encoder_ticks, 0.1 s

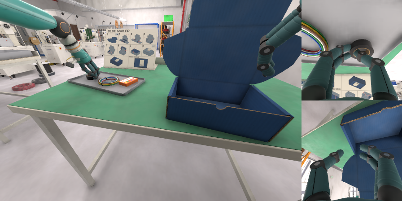R joints 85 49 -56 121 64 -106 0, 471 -119 162, 41 -11 -91, 16 99 -5, 40, tips 0 -29 145, 12 28 146, -12 28 146. L joints 60 82 -61 67 94 -51 -85, 565 570 25, 38 3 -92, -9 100 0, 2, tips 0 11 145, 12 -9 146, -12 -9 147. Torso joints 460. Base. Head 25 32. Camera 188 37 208, 77 36 -53, 42 -91 0
3016,2608,1412,3422,2772,841,2053,40,0,-29,145,12,28,146,-12,28,146,2736,2979,1355,2814,3113,1468,1078,2,0,11,145,12,-9,146,-12,-9,147,460,0,0,2048,2332,2411

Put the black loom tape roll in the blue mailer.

3016,2609,1413,3424,2772,841,2054,39,0,-29,145,12,27,146,-12,27,146,2752,3003,1365,2834,3113,1436,1085,0,0,0,141,12,-1,143,-12,-1,144,460,0,0,2048,2330,2412
